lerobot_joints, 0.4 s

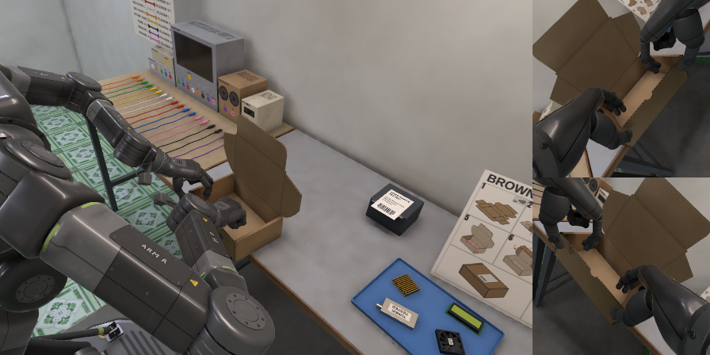R joints 40 62 -78 130 5 -55 71, 377 -171 887, 20 6 -98, 94 28 21, 36, tips 15 21 124, 24 72 125, 6 73 125, -10 40 66, -21 39 59. L joints 60 27 -97 117 10 -69 77, 392 -19 887, 18 -10 -98, -87 45 -21, 36, tips 15 -21 124, 23 -72 125, 6 -72 126, -10 -40 66, -21 -39 60. Torso joints 364. Base. Camera -13 -678 1555, 57 55 -61, 72 -69 6
{"right_j1.pos": 40.2, "right_j2.pos": 62.4, "right_j3.pos": -77.7, "right_j4.pos": 130.3, "right_j5.pos": 5.3, "right_j6.pos": -55.1, "right_j7.pos": 71.4, "right_grip.pos": 38, "right_thumb_x.pos": 15.1, "right_thumb_y.pos": 21.2, "right_thumb_z.pos": 124.0, "right_index_x.pos": 23.7, "right_index_y.pos": 72.2, "right_index_z.pos": 125.1, "right_middle_x.pos": 5.9, "right_middle_y.pos": 72.7, "right_middle_z.pos": 124.8, "right_ring_x.pos": -10.1, "right_ring_y.pos": 40.1, "right_ring_z.pos": 65.8, "right_little_x.pos": -21.3, "right_little_y.pos": 39.4, "right_little_z.pos": 59.4, "left_j1.pos": 60.5, "left_j2.pos": 26.8, "left_j3.pos": -96.7, "left_j4.pos": 116.8, "left_j5.pos": 9.5, "left_j6.pos": -68.7, "left_j7.pos": 77.0, "left_grip.pos": 38, "left_thumb_x.pos": 15.4, "left_thumb_y.pos": -21.1, "left_thumb_z.pos": 124.2, "left_index_x.pos": 23.3, "left_index_y.pos": -72.1, "left_index_z.pos": 125.1, "left_middle_x.pos": 6.1, "left_middle_y.pos": -72.5, "left_middle_z.pos": 125.5, "left_ring_x.pos": -9.6, "left_ring_y.pos": -40.3, "left_ring_z.pos": 66.0, "left_little_x.pos": -21.3, "left_little_y.pos": -38.8, "left_little_z.pos": 59.7, "t1.pos": 364.1, "forward.pos": 0.0, "left.pos": 0.0, "turn_left.pos": 0.0}

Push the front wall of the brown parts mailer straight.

{"right_j1.pos": 39.3, "right_j2.pos": 59.3, "right_j3.pos": -78.2, "right_j4.pos": 122.4, "right_j5.pos": 3.9, "right_j6.pos": -49.7, "right_j7.pos": 71.0, "right_grip.pos": 38, "right_thumb_x.pos": 15.2, "right_thumb_y.pos": 21.2, "right_thumb_z.pos": 123.9, "right_index_x.pos": 23.6, "right_index_y.pos": 72.2, "right_index_z.pos": 125.1, "right_middle_x.pos": 5.9, "right_middle_y.pos": 72.7, "right_middle_z.pos": 124.8, "right_ring_x.pos": -10.0, "right_ring_y.pos": 40.2, "right_ring_z.pos": 65.1, "right_little_x.pos": -21.0, "right_little_y.pos": 39.4, "right_little_z.pos": 59.4, "left_j1.pos": 57.9, "left_j2.pos": 25.4, "left_j3.pos": -96.9, "left_j4.pos": 109.4, "left_j5.pos": 7.1, "left_j6.pos": -63.5, "left_j7.pos": 77.4, "left_grip.pos": 37, "left_thumb_x.pos": 15.5, "left_thumb_y.pos": -21.2, "left_thumb_z.pos": 124.2, "left_index_x.pos": 23.3, "left_index_y.pos": -72.3, "left_index_z.pos": 125.1, "left_middle_x.pos": 6.0, "left_middle_y.pos": -72.7, "left_middle_z.pos": 125.6, "left_ring_x.pos": -9.6, "left_ring_y.pos": -40.5, "left_ring_z.pos": 65.5, "left_little_x.pos": -20.8, "left_little_y.pos": -38.9, "left_little_z.pos": 59.0, "t1.pos": 364.5, "forward.pos": 0.0, "left.pos": -0.1, "turn_left.pos": 0.0}
